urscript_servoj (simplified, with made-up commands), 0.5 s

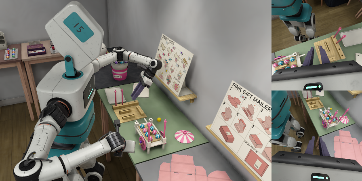R joints 118 84 -116 125 -55 63 -55, 346 -200 212, 3 65 -76, 100 -4 0, 20. L joints 86 61 -83 98 116 -111 -122, 338 301 184, -51 -16 -84, -28 96 -1, 26. Torso joints 372. Base. Camera 481 -1050 1054, -8 85 -52, 99 10 1
right: servoj([2.0528, 1.4665, -2.0321, 2.1888, -0.9636, 1.1017, -0.9563])
right: rq_move(215)
left: servoj([1.4936, 1.0662, -1.4517, 1.7037, 2.0207, -1.9448, -2.1216])
left: rq_move(204)
set_torso([0.372])
set_base([0.000, 0.000, 0.0000])

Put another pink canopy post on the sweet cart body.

right: servoj([2.0830, 1.4644, -2.0654, 2.1886, -0.9620, 1.0979, -0.9586])
left: servoj([1.6825, 1.3216, -1.7076, 1.8560, 1.8256, -2.0083, -2.6488])
set_base([0.000, 0.000, -0.0002])
